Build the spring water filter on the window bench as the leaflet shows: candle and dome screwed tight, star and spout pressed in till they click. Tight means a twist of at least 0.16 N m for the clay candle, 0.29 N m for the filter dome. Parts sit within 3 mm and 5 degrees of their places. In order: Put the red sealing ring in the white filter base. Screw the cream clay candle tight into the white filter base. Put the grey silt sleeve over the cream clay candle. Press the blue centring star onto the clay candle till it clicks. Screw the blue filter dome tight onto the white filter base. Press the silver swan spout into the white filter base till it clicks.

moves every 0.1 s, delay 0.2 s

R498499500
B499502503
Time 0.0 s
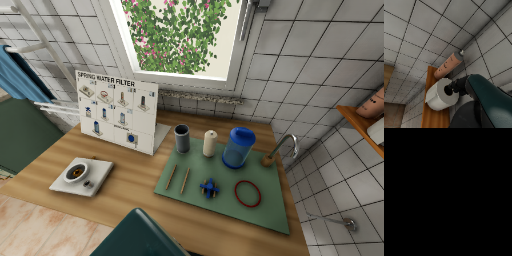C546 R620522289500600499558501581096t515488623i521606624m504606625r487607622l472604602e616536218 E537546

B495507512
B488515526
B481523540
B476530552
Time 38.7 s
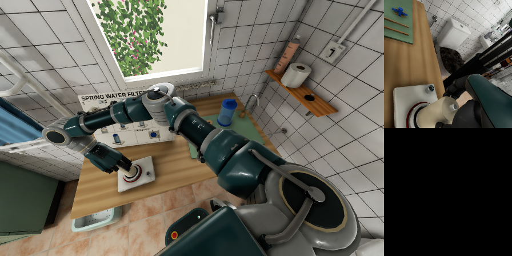C554 R427630296500600498592499461041t516519624i524575625m506575625r490543556l478542551e480565316 E469553

R501499499500553500500t501520496m500491498
R501499499500558501500t501519496i498491499e542508525
R501500499499559501500
R500500499499560501500t501518496m500491498e552504523
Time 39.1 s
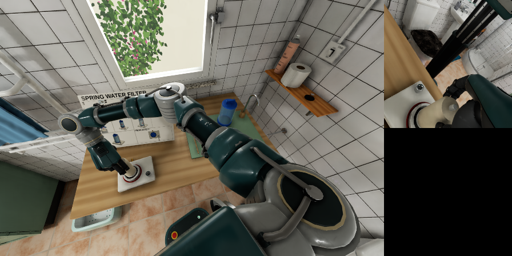C554 R427630296499600499559499419041t515519624i524575625m507575625r490543556l478542551e488568322 E469553

R500500499500560500500
R500500499500559500500m500492498e550492517
R500500499500557501500e542481514
R500499499500549501500
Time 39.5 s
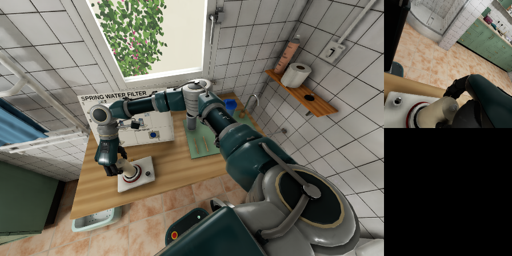C554 R427630296499600499471499404041t515519624i523576625m507575626r490543556l478542551e512569333 E469553

R500499499501540501500e517474506
R499500499501535501500
R499500499501533500500e503472502
R500500499500532500500t501517497i499491499
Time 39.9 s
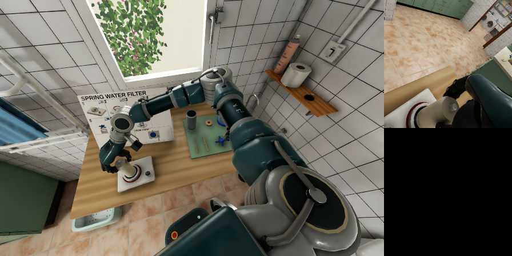C554 R427630296499600500423499437041t515519624i523576626m507576626r490543556l478542551e520561335 E469553

R500500499500531500500
R500500499500531500500
R500500499500537500500e496520498
R500500499500546500500
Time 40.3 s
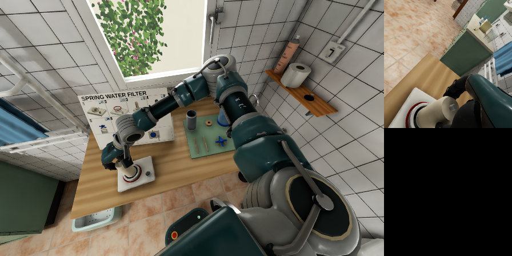C554 R427630296500600500402500481041t515519624i523576626m507575625r490543556l478542551e522557336 E469553

R499500499500553500500
R499500499500557500500e464527488
R499500499501559500500
R499500499501559499500e450521479
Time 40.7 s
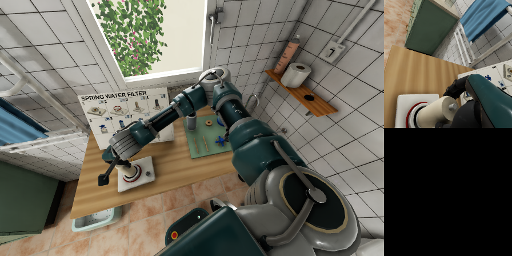C554 R427630296500600500406500535041t516519624i523576626m507575625r490543556l478542551e518565335 E469553

R499500499501559499500
R500500499500560499500e451507475
R500500499500560499500e452487477
R500500499500560499500e455476478
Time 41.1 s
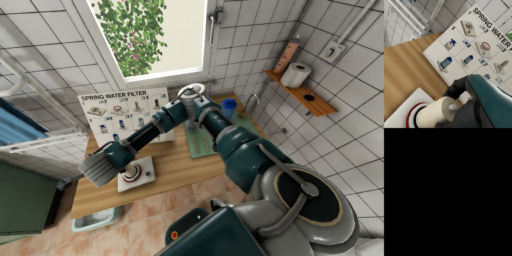C554 R427630296501600499461501592041t515518624i523575626m507575625r490543556l478542551e500574327 E469553

R500500499501555499500t501510498i500496499m500496499e464478480
R500500499500547499500t500501500i500499500m500499500e474483484
R500500499500534499500t501499500i500501500m500501500e483487489
R500500499499519500500t501499500i500502500m500501500
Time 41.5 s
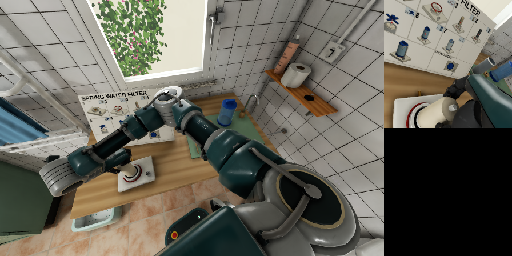C554 R427630296501600499540501592042t515518624i523575626m507575625r490543556l478542551e484569319 E469553

R501500499499508500500t501498500i500502500m500502500
R501500499t501498500i500503500m500502500
Rt500494500i500506500m500506500r500498502l500499501
Rt500496500i500505500r500499504l501498505
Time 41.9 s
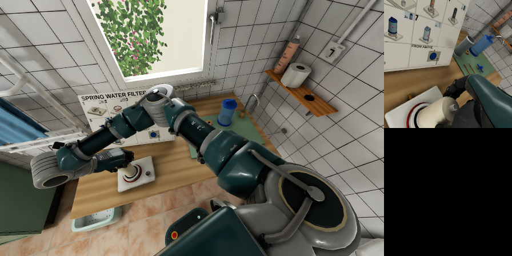C554 R427630296501600498567501574046t515516624i524577626m507577626r490543556l478542551e480566316 E469553

Rm499503500r500497505l500499504
R500500499500498500500r500499506l501498504
R501500499501487500500l500499504
R501500499501474501500r500501503l501499504e511504508
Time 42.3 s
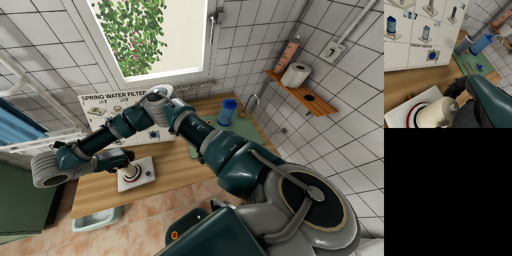C554 R427630296501600498567501574056t515511624i524583626m507583626r490541560l478540554e479566316 E469553

R501500499500459501500r500500502l500501503e521513514
R501500499500449501500r500500502l501500502
R500499499501443501500l500500501
R500498499501441501500
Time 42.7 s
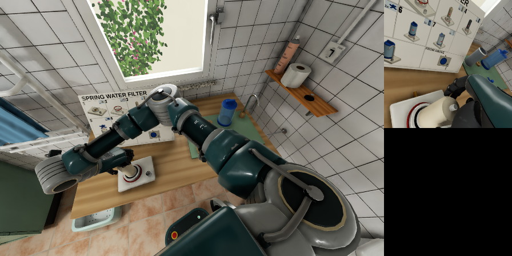C554 R427631296501600498540501592056t515511624i524583626m506582626r490541564l479539559e484567319 E469553

R500500499500441500500i500499500
R501500499500441500500e544476523
R501500499500441500500
R500499499500441500500e546478517
